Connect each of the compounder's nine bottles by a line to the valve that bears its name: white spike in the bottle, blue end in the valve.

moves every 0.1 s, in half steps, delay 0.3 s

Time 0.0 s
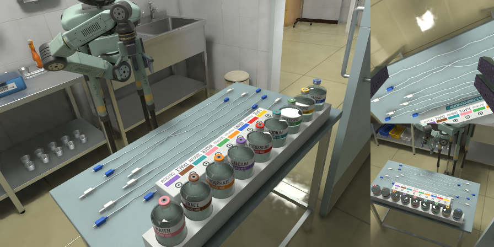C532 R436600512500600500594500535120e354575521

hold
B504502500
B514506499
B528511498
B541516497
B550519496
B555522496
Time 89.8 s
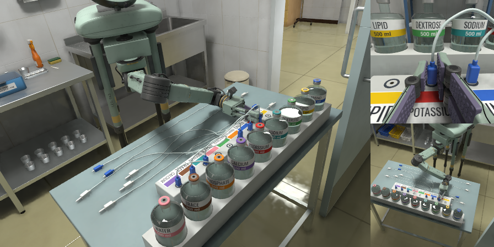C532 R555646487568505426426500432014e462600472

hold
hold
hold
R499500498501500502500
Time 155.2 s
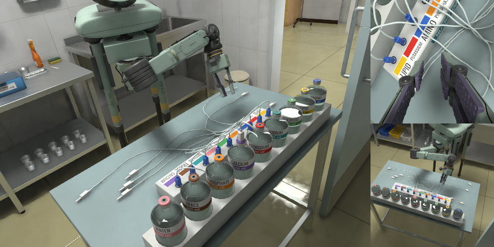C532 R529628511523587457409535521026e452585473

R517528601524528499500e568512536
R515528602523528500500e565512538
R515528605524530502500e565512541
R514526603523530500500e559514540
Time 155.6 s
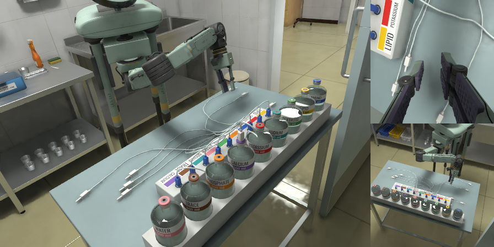C532 R533634533517594469416530546026e468585481

R514526603523530500500e557516544
R513526601521530501500e557532542
R511526600521530501500
R511526593520528500500
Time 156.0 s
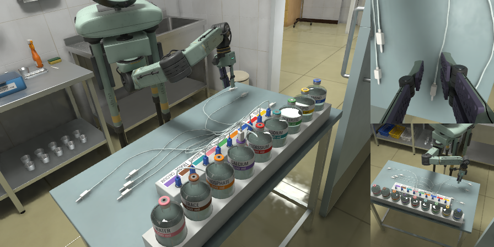C532 R536640555511598482428520567026e482588490

R508524579519524498500
R506522561517520499500
R505518539513514500500
R502512519507508500500
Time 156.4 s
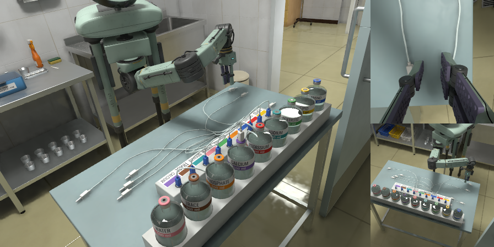C532 R538645576507600495445508583026e493594499

R500506507503502498500
hold
hold
R503524498
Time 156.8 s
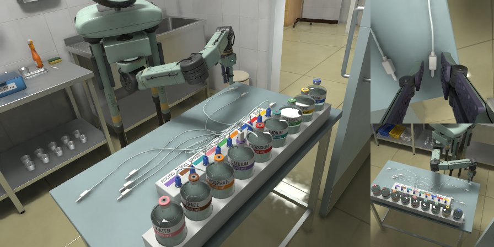C532 R539649586507600503454500589026e497597503

R504548499e503518498
R504552499501500502500e503520498
R503538500
R503526500
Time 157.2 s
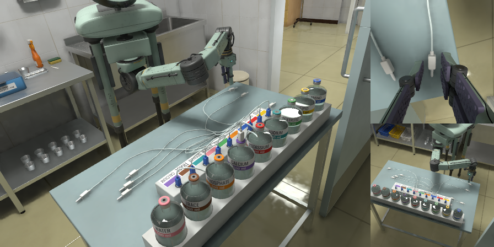C532 R539653586507600503454500589026e497600502

R501516502
hold
R500502500
R500500500500500500474
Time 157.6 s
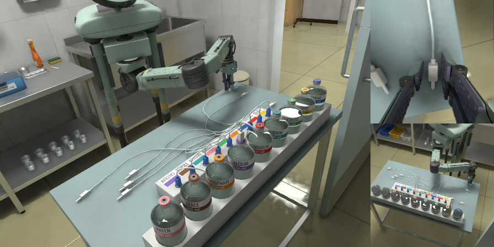C532 R540660586507600504454500589026e498602502

hold
hold
hold
hold
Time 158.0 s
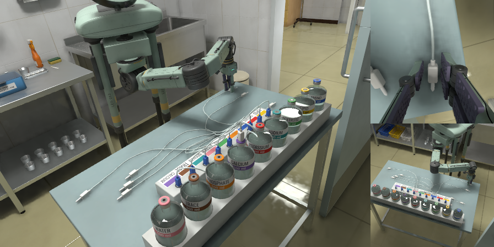C532 R540661586507600504454500589025e498603502

hold
hold
hold
hold
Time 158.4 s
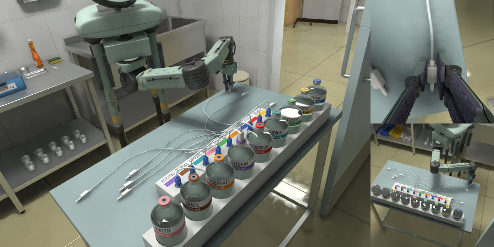C532 R540661586507600504454500589014e498603502

hold
R503488490494494499500
R506476478489486499500
R511466459482478496500
R518462441478474494500
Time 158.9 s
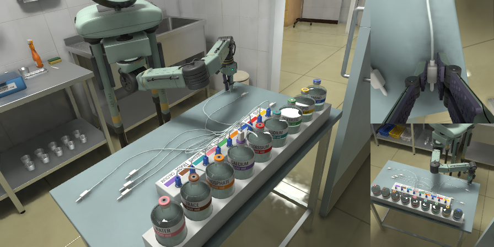C532 R540661586507600504454500589014e498603502

R522460427475472494500e477458487
R521460423475472494500e473458485
R522458420475472494500e471464482
R522456417474472495500e469466479
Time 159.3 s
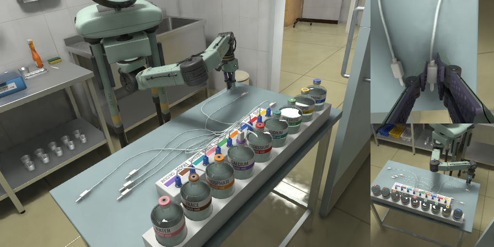C532 R542654578510599493442511581014e496598501

R521454416474472495500e467466480
R520454419474472495500e464466480
R519452417474474495500e461466479
R521448413472474496500
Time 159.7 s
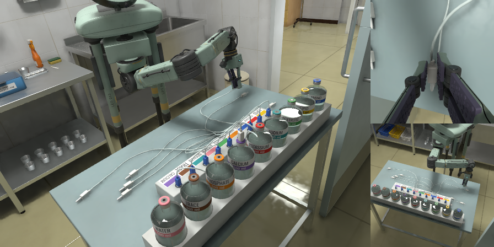C532 R547645561517596478427527563014e490590497

R521450416473474498500
R521450416472474496500
R520448419470474498500e469496476
R520448419469476499500e470498478
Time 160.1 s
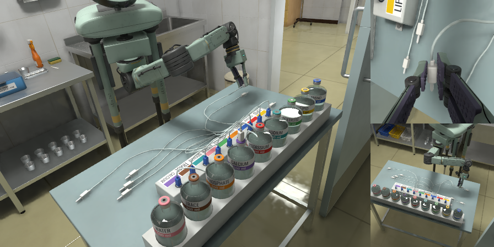C532 R552634541527589463417541538014e480582491

R520452419470478500500
R522452420469478499500e468492482
R520452424467478500500e474504480
R521456426467478500500e477504483
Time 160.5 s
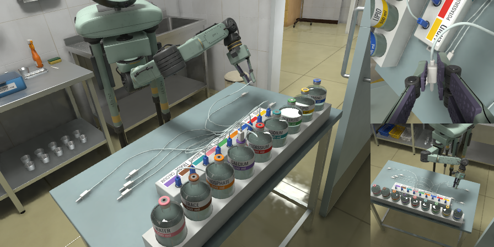C532 R556624525534581453413546516014e475581487

R521460426466480501500e477510480
R519462427466482501500e475508481
R519464430466482501500e477508483
R520468434466482501500e480516480
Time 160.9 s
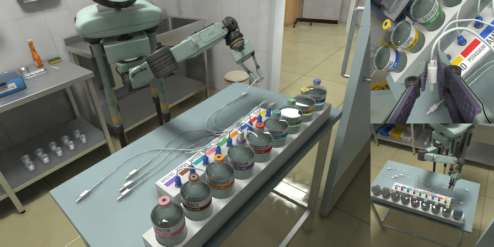C532 R561613507544567440412547488014e467581482

R521472436466484501500e483520481
R524476439466484501500e484526479
R522480440464484502500e484528479
R522484443464484502500e483534478
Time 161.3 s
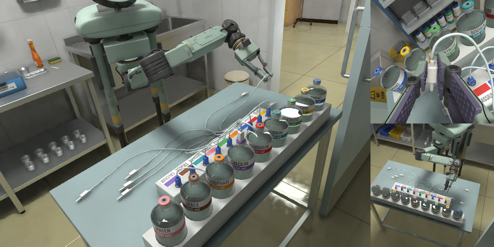C532 R565606493550554432414541468014e464583479

R522488443464486502500e482522483
R521492446464486502500
R521496451464486502500
R520502454467486503500
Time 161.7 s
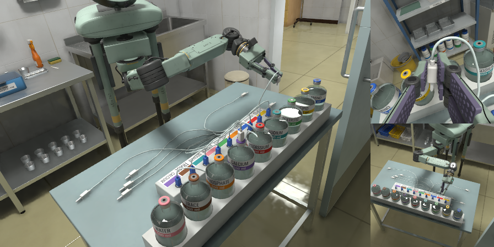C532 R570602481558537427418528450014e460589475

R519510463470486503500
R515512471474488502500
R509514483481490502500
R505514491487492503500
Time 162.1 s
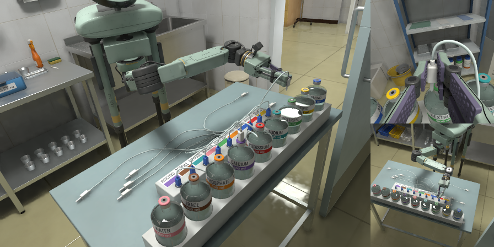C532 R575601470564519426424512437014e456590472

hold
R500504500
hold
hold
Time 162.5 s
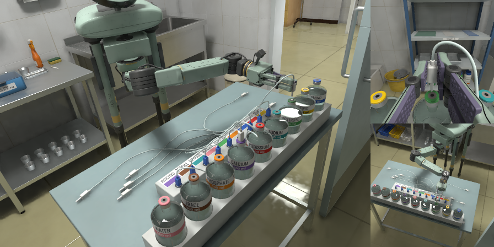C532 R577604465570509429429500430014e453591471

hold
R500504500
R499508498
R500512500
R500512500
R500512500
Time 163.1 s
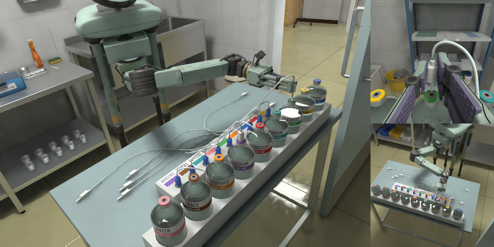C532 R577605465570509429429500430014e452592471

R500512500
R500512500
R500512500
R500512500
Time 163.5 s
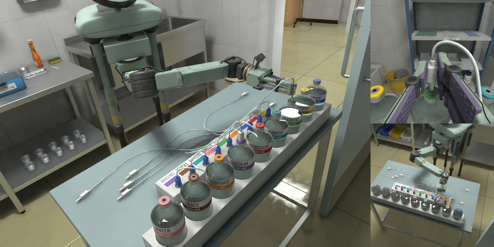C532 R577607465570509429429500430014e453593470

R500516500
R500518500
R500518500
R500516500
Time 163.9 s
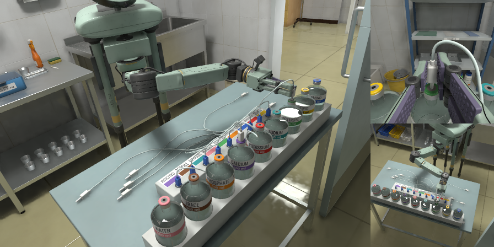C532 R577609465570508429429500430014e453594470

R500520500501500502500
R502524499
R500526497
R500530497
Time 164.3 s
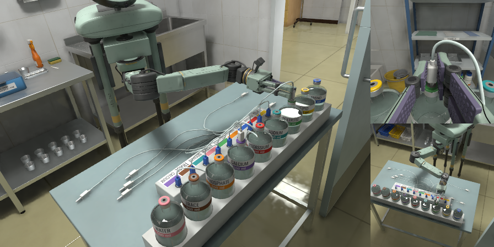C532 R577610466570507429429500430014e453595470

R500534497
R500538497
R503500498500500500500
hold
